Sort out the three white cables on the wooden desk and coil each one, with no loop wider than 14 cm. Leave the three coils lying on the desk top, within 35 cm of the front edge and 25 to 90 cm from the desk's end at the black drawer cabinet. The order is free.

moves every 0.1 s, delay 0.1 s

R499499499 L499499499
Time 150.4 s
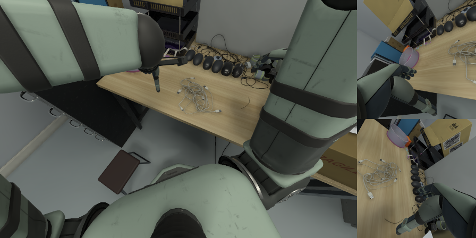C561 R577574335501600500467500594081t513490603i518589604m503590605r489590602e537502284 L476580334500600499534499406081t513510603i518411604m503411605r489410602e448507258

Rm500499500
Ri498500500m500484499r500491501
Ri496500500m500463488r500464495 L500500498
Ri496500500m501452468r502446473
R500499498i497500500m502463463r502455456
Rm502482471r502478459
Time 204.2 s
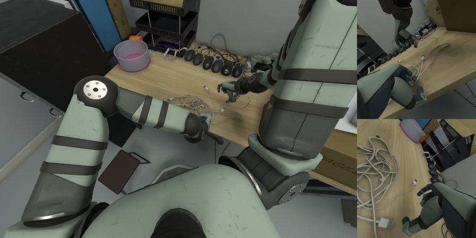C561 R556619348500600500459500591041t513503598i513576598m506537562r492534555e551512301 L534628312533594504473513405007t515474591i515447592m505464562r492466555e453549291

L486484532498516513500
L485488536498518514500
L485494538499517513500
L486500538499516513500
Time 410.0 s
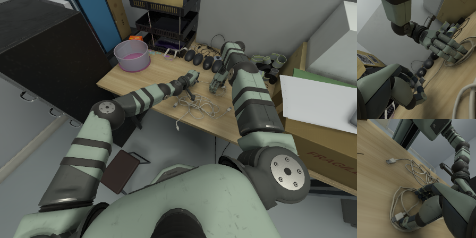C561 R557629372504600491426497433067t513500604i517579605m503579606r490580602e553571330 L524624379533582546452557434005t516474590i515450591m505462553r492463547e446576294

Rm499497500
hold
hold
hold
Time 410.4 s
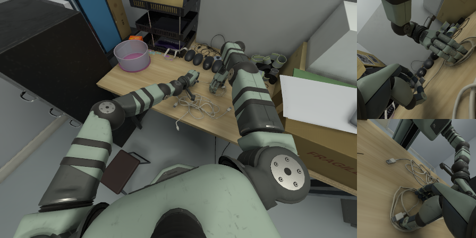C561 R557629372504600491426497433067t513500604i517579605m503579605r490580602e553571330 L524624379533582546452557434005t516474590i515450591m505462553r492463547e447576294

hold
hold
L497504498496502503500
L495509497492504506500
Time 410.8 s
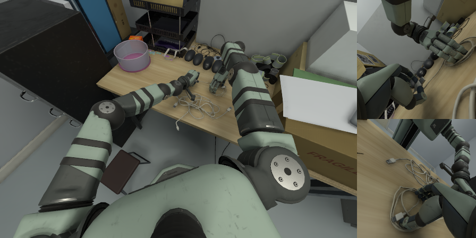C561 R557629372504600491425497433067t513500604i517579605m503579605r490580602e553571330 L524624379533583546451556433005t516474590i515450591m505462553r492463547e447576294

L494511496490505508500
L494510496490504507500
L496506498494502504500
Rm499497500 L498502499498501502500t499493497
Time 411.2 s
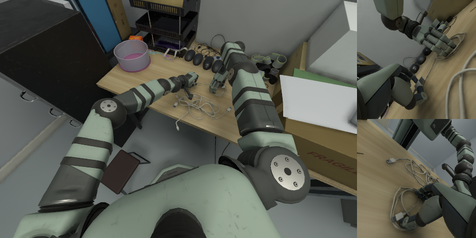C561 R557629372504600491425497433067t513500604i517579605m503579605r490580602e553571330 L522629377527591532442542430005t516474590i515450591m505462553r492463547e450574294

hold
hold
hold
Rt500499500
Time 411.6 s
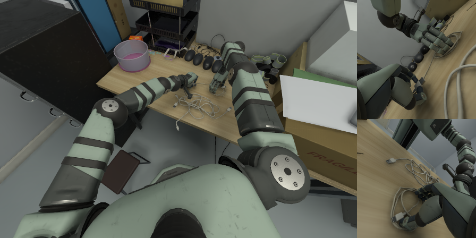C561 R557629372504600491425497433067t513500604i517579605m503579605r490580602e553571329 L522629377526591531441541430005t515474590i515450591m505462553r492463547e450574294

hold
hold
Rm500497500
hold
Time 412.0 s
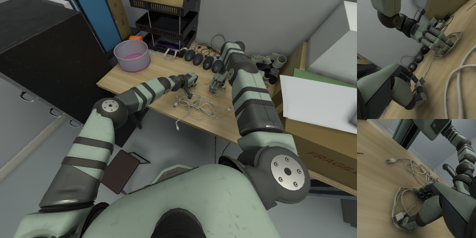C561 R557629372504600491425497433067t513499604i517579605m504579605r490580602e553571329 L522629377526591531441541430005t514474590i515450591m505462553r492463547e450574294

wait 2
Rm499498501 Lt500495498i501505497
Lt500499500i500501500
Lt500501500i500499500
hold
Lt500501500i500499500
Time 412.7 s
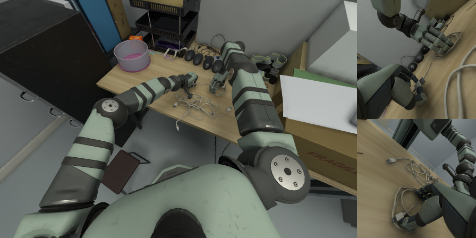C561 R557629372504600491425497433067t513499604i517579605m504579605r490580602e553571329 L522629377526591531441541430007t514475591i515449592m505462553r492463547e450574294

Lt500501500i500499500
Lt500505501i500496500
Lt500508500i499491500m500501503r500501503
Lt499509500i498489500m500500505r500502505
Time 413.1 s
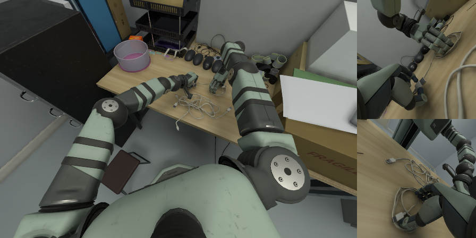C561 R557629372504600491425497433067t513499604i517579605m504579605r490580602e553571329 L522629377526591531441541430013t514479591i515445592m505462553r492464547e450574294

Lt498510501i498488500m500500505r500502505
Rm498497501 Lt499510501i499489500m500500505r500502505
Lt499511505i499489504m500500504r500501504
Lt500509506i500490506m500501504
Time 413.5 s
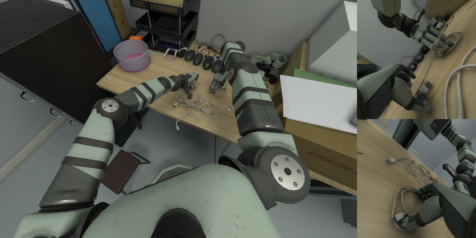C561 R557629372504600491425497433067t513499604i517579605m503579605r490580602e553571329 L522629377526591531441541430030t513490592i513432592m505463559r492466553e450574294

Lt500505504i500494506
Lt500503502
Lt500502501
hold
Lt500503501
R502501499502498499500
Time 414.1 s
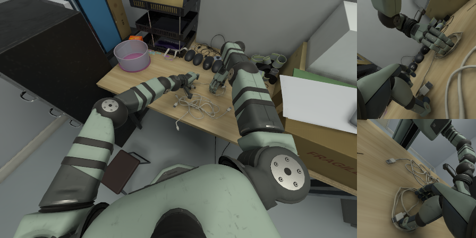C561 R557629372504600491425497433067t513499604i517579605m503579606r490580602e553571330 L522629377526591531441541430039t513495597i513425599m505464562r492466555e450573294

R503500500502493500500m499498500 Lt500504501
R504497501501488499500 L499499498
R504493501501487499500m500498500 L499494498t500504500
R502486499501489500500m501501500 L498489497t500504500e496498501
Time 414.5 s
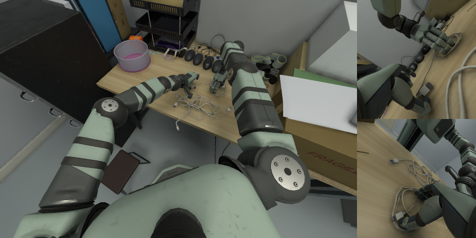C561 R558629372505600492432498427067t513499604i517579605m502578606r490580602e552570329 L522629377526591531441540430039t513496598i513425599m505464562r492466555e450573294

R501479498501490500500 L497485496t500501500
R501478498501485500500m501502500 L495485497500501500500t500499500
R501485498500469500500 L493486499498502501500
R500493498500453500500 L491489499497503502500
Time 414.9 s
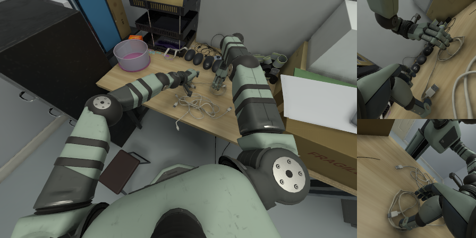C561 R559620373507600495451499413067t513499604i517579605m503579606r490580602e548563329 L520623376526592531440540430042t513498598i513425599m505464562r492466555e447569294

R500496498500446500500 L487489500497503503500
R499496498500445500500 L483489501497503503500
R499496498500445500500 L481489502496503503500
R499496498501445501500 L482492502497502503500
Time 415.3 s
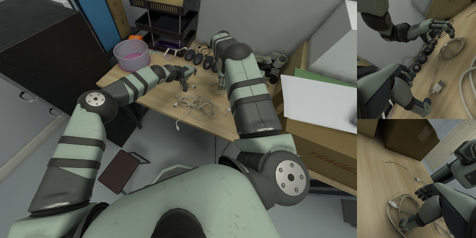C561 R559619373509600501528498404067t513499604i517579605m503579606r490580602e533550325 L515619377523594525436534431041t513498598i513425599m505464562r492466555e445564294

R500497498501445501500 L489495500498501502500
R499497498500446500500
R499498499500446500500
R498498499501446500500
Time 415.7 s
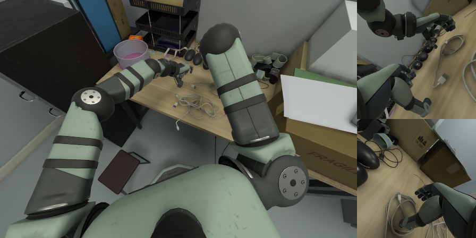C561 R559618373505600507589499454067t513499604i517579605m503579606r490580602e517537314 L511617378521595522434530431041t513498598i513425599m505464562r492466555e445563294

R498498498501445500500e479480475
R498498498501445500500e500474482
R498498498500445500500e519470489
R498499498500445500500
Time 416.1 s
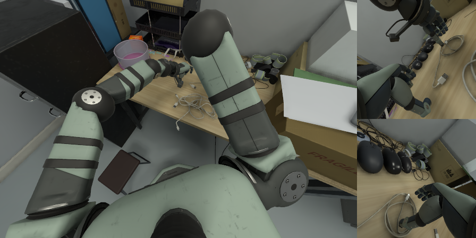C561 R558618373498600508594499533067t513499604i517579605m503579606r490580602e516526305 L511617378521595522434531431041t513498598i513425599m505464562r492466555e445563294

R498499498501445501500
R498499498501445501500
R498499499501445501500
R499499499501446501500 L500499499
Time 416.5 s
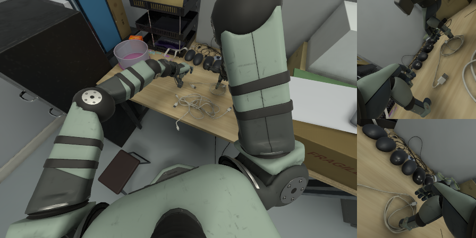C561 R557618372493600505550499587067t513499604i517579605m503579606r490580602e526520305 L511618378521595522434531431041t513498598i513425599m505464562r492466555e445563294

R500499499501445501500
R500500499501445501500
R501500498501445501500
R501501498501445500500
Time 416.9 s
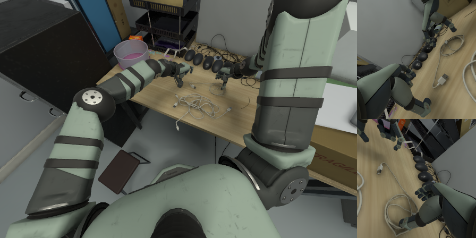C561 R556619372491600498472499596067t513499604i517579605m503579606r490580602e549520310 L511618378521595522434530431041t513498598i513425599m505464562r492466555e445563294

R501502498500444500500
R501502497500445501500
R501503497500449501500
R501502497500454500500e534552513
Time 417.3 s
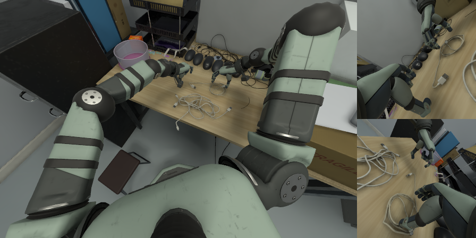C561 R557620371495600492407498536067t513499604i517579605m503579606r490580602e569540319 L511618378521595522434530431041t513498598i513425599m505464562r492466555e445563294

R503501498501471500500
R503498499501489500500
hold
hold
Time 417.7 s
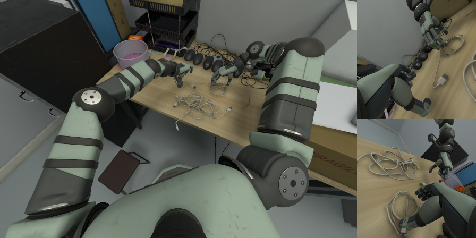C561 R558621371498600491400498501067t513499604i517579605m503579606r490580602e575548320 L511617378521595522434530431041t513498598i513425599m505464562r492466555e444563293

R499500498
Lt508495501i500495500m500500503r500500501
Lt532478500i502484500m499496520r500500511
Lt546458490i505465491m497465542r498486536
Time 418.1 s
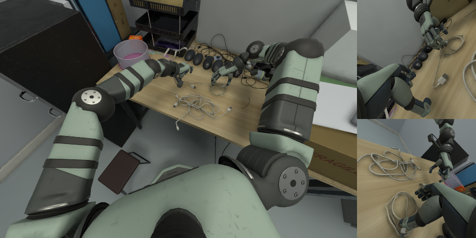C561 R558621371498600491400498502067t513499604i517579605m503579606r490580602e575549320 L511617378521595522434530431040t517496599i513422599m505464564r492466556e445563294

Lt541442476i506466488m498420530r495446543
Lt513437466i507475487m498415507r494419521
Lt492450469i505489492m502440486r495423492
Lt488471481i504493494m501478486r499463487
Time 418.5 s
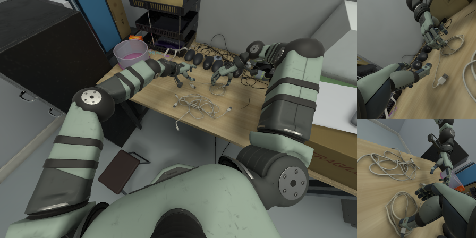C561 R558621371498600491400498502067t513499604i517579605m503579606r490580602e575549320 L511617378521595522434530431035t564434574i520385587m502386599r486406600e445563294

Lt492490494i502498498r500490493
Lt493503507i502507506m500531515r501513508
Lt489511514i502517513m501576505r503557511
Lt481515515i502520515m501588470r505582482
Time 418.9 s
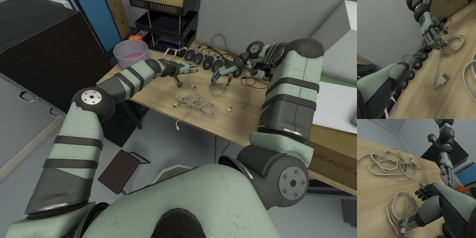C561 R558621371498600491400498502067t513499604i517579605m503579606r490580602e575549320 L511617378521595522434530431017t551417566i523386588m503390600r486391592e445563294

Lt481514511i501515510m501561452r505569456
Lt485509504
Lt492505503i500507503
Lt497502500i500505502m500500494
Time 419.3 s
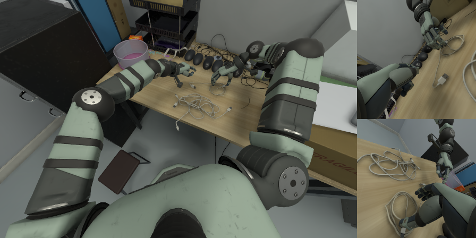C561 R558621371498600491400498502067t513499604i517579605m503579606r490580602e575549320 L511617378521595522434530431000t530432579i524403600m505467559r491469556e445563294

Lt499502500m500499496r500499495
Lt503500499i500498499m500500499
Lt510495498i499491496m500498522r500501508
Lt516488494i499481488m499468549r499488539
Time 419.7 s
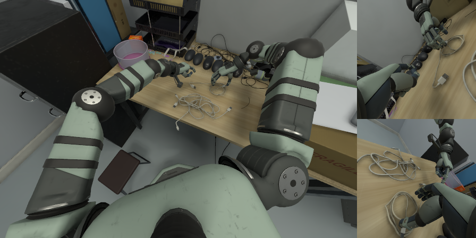C561 R558621371498600491400498502067t513499604i517579605m503579606r490580602e575549320 L511617378521595522434530431000t528434579i524407601m505467555r491469551e445563294

Lt516483488i498479485m499418538r496445550
Lt510484484i498484487m499410513r494414526
Lt504489486m500435488r495419496
Lt499494493i500494494r497454480
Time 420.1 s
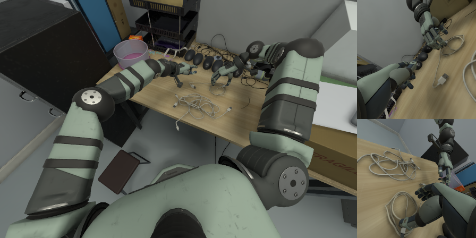C561 R558621371498600491400498502067t513499604i517579605m503579606r490580602e575549320 L511617378521595522434530431018t548417567i522384586m503389600r487408601e445563294

Lt499497497m500491492
Lt499499500m500493493r500495495
Re503499498 Lm500495495
Re507493494 Lt501501500r500499499
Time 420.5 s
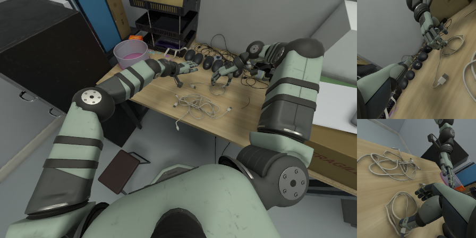C561 R558621371498600491400499502067t513499604i517579605m503579606r490580602e576548320 L511617378521595522434530431024t547413562i522380582m503373587r485379583e445563294

Re508491492
Re508493493 Lt499500500
R499499499501500499500e508494494 Lt499500500
R499499499e508494493
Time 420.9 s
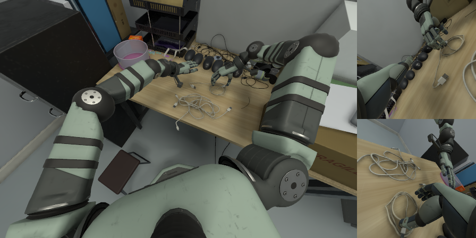C561 R558621371498600491400498502067t513499604i517579605m503579606r490580602e578545318 L511617378521595522434530431025t547413562i522380582m503371586r485379582e445563294

Re509497494
Re509499495
Re508500496
Re508501496
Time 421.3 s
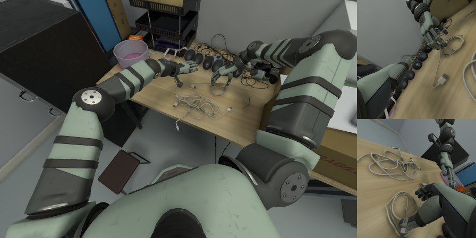C561 R558621371498600491400498502067t513499604i517579605m503579606r490580602e582542314 L511617378521595522434530431025t546413562i522380582m503371586r485379582e445563294

Re508503497
Re508505497
R500498499
R500499498500498499500t500502500i500498500m500498500r500498500e503507501 L500501497500501500500
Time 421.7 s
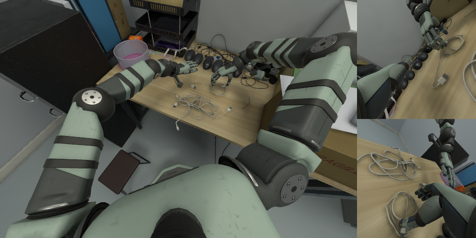C561 R558621371498600491400498502067t513499604i517579605m503579606r490580602e586542312 L511618378521595522434530431025t546413562i522380582m503371586r485379582e445563294

R500500499500491499500t500505500i500495500m500495500r500495500 L503507494498502502500
R500501499500484500500r500495500 L506514491496504505500
R500501500500481500500t500505500i500495500m500495500r500495500 L508516490495505506500
R500502499500481500500t500502500i501500500m500499500r500496500 L508516489495505506500
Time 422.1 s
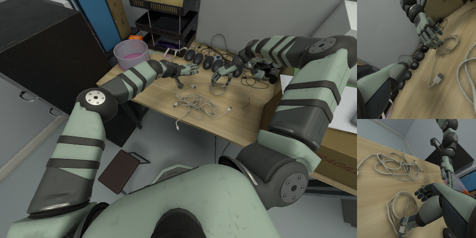C561 R558621371500600491401498486059t513503604i517575605m503575606r490575602e583545315 L512622376518597517430525433025t546413562i522380582m503371586r485379582e449564294

R500501498500481500500t500505500i500498500m500499499 L508516489495504505500
R500501498500481500500t500501500m500498500 L507515490495504505500
R500501499500481499500t500502500m500499500 L504508493
R501501499500482499500t500508500i500495500m500497500 L501502496
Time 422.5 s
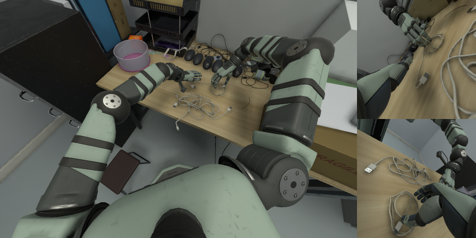C561 R558622371502600491409498459054t513507604i518573605m503573605r490572602e576549320 L515629372511599509424514436025t546413562i522380582m503371586r485379582e456567293

R500501499500482500500t500502500i500499500m500499500
R499501499500481500500t500507500i500496500m500497500
R500502499501481500500t500497500i500501500m500500501
R500501499501481500500m500501500
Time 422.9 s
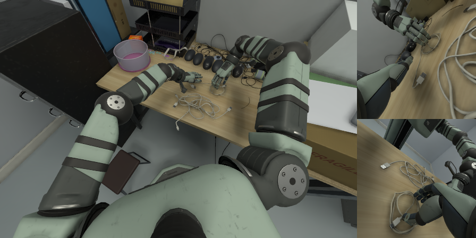C561 R559623372505600492424499435046t513512605i518569605m503570605r490572602e570554324 L516629372511599509424514436025t546413562i522380582m503371586r485379582e456567293

R500501499500481500500m500501500
R500501499500481500500
R500501498500482500500
R500501498500482500500
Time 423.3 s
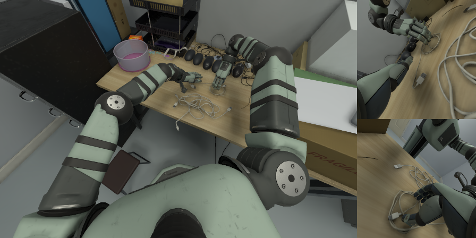C561 R559623372506600494445499416050t513508605i518571605m503571605r490572602e564558326 L516629372511599509424514436025t546413562i522380582m503371586r485379582e456567293

R500501499500481500500
R499502499500483500500
R499505498500490500500
R499509497
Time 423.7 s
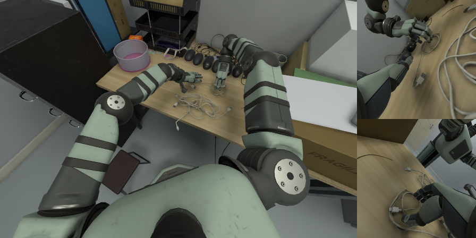C561 R559625373508600496468498405051t513508605i518571605m503571605r490572602e560562328 L516629372511599509424514436025t546413562i522380582m503371586r485379582e456567293

R500510498
R500509498
hold
R499500497
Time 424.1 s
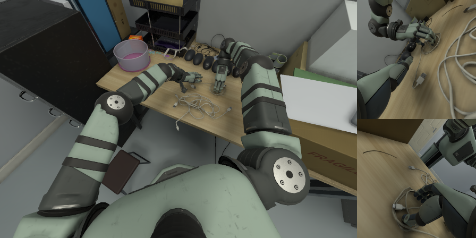C561 R559629373508600496469498405051t513508605i518571605m503571605r490572602e560565328 L516629372511599509424514436025t546413562i522380582m503371586r485379582e456567293

hold
hold
Rt499500500
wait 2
L499498497
hold
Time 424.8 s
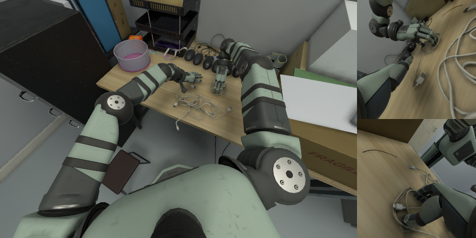C561 R559629373508600496469498405051t513508605i518571605m503571605r490572602e560565328 L516629372511599509424514436025t546413562i522380582m503371586r485379582e456567293

hold
R500500498500501500500 L498500499
R499500497500508500500 L494504502500497500500
R499500497500516499500 L490508504500495500500
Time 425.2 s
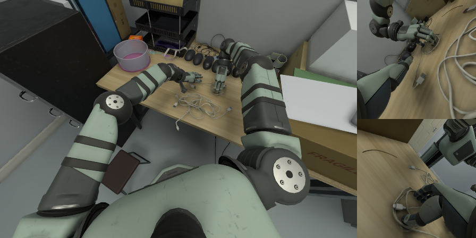C561 R559629373507600496467498405051t512508605i518571605m504571605r490572602e561565328 L515629372511599509424514436025t546413562i522380582m503371586r485379582e456567293

R498500497500520499500 L492506503500496501500
R498500498500522500500t501500500
R498500498500522500500 L498499499501500501500
R497500498500522500500
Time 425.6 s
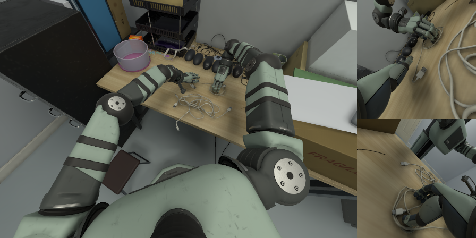C561 R559629373506600493441498419051t511507604i518571605m504571605r490572602e566561327 L513631373509599509427513432025t546413562i522380582m503371586r485379582e456568293

R496500498501521500500 L497499499501500501500
R496500498500521500500t502500500m499501500 L497499498501499501500
R497499498500521500500 L497499498501499501500
R496499498500521499500 L498500499501499501500
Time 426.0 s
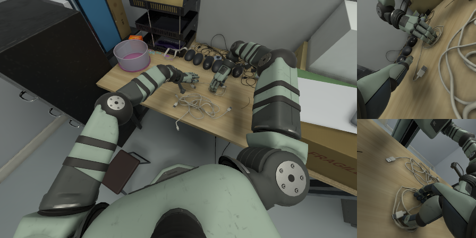C561 R557629372504600492420498441052t512507604i518571605m503571605r490572602e572556324 L512631373508599511428513432025t546413562i522380582m503371586r485379582e455567294

R496499499500521499500 L497500499
R495499500500521500500 L496500499500499500500
R493499500501521500500t500501500 L494499499500498500500
R492499500501521500500 L494500499500498500500
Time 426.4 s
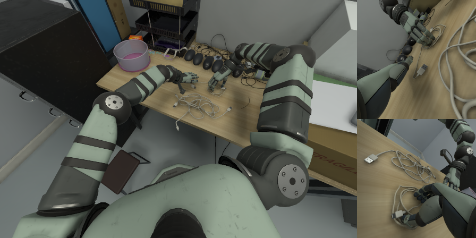C561 R556629373502600491407499465052t513507604i518571605m503572605r490572602e576553321 L511631374507599512428513432025t546413562i522380582m503371586r485379582e454567294

R492498501500521500500r499499500 L494501499500498500500
R490498502500521500500 L493504500500497500500
R482499505500523500500m500499500e512498492 L490505502499496500500
R473498508500526500500 L487505503499495500500
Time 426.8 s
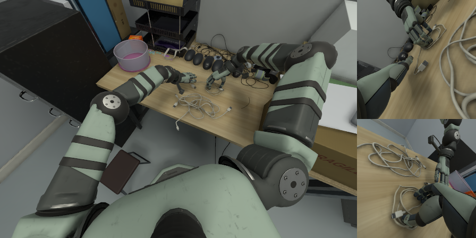C561 R551629374499600491400499500051t513507604i518571605m503572605r489571602e583549316 L508633374506599511431513428025t546413562i522380582m503371586r485379582e453568294

R470498509500528500500m501499500r500501500 L485506503500494500500
R468498509501529500500 L484507503501494500500
R468499509501529500500 L483506502500494500500
R468499509501530500500 L482505501500494500500
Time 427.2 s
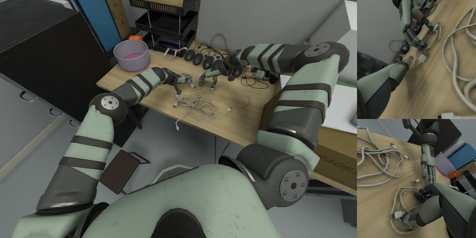C561 R540629378496600492406499535051t513508604i518571605m503571605r489571602e585548315 L503635376505599512437512424025t546413562i522380582m503371586r485379582e450569294

R467499509500531500500 L478504502500498500500
R466498509500531500500 L475502504500503500500
R467499509501532500500 L474500506500505500500
R470500508501532500500 L477499505501505500500
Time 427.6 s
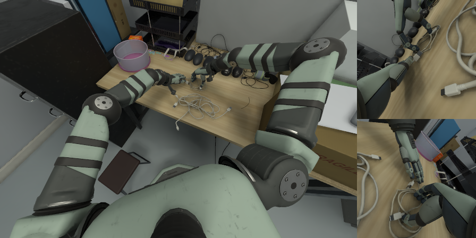C561 R525629383493600495436499577051t513508604i518571605m504571605r489572602e579545318 L493637379505599511438512422025t546413562i522380582m503371586r485379582e445570294

R474499507500532500500 L478499503501504500500
R476499507500532501500e465500513 L478499502500504500500
R478500507500532500500 L479499501500504500500
R480500507500532500500 L481499500500504500500
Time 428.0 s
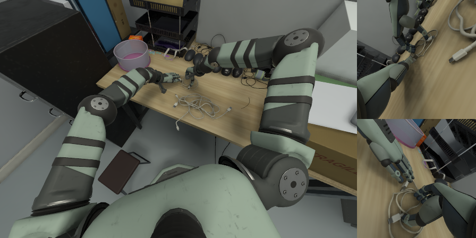C561 R514629387491600499478499598051t513508604i518571605m504571605r489572602e564544323 L484638381506599511433512427025t546413562i522379582m503371586r485379582e442571294

R481500506500532500500 L482499500500503500500
R482500506500532500500m500501500 L482499501500503500500
R482500507500532500500 L482499501500503500500
R483500506500530499500 L483499501500503500500
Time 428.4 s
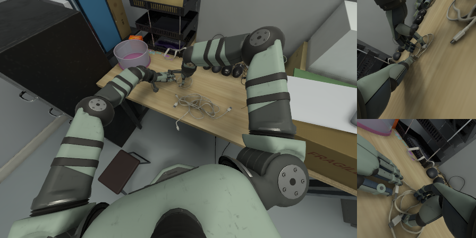C561 R506629390492600503525499597051t512508604i518571605m504571605r489572602e543546325 L476638382506599511430512430025t546413562i522379581m503371586r485379582e440573294

R489500503500519500500m499501501 L489499500
R495500500500507500500t501500500
Li500499499
hold
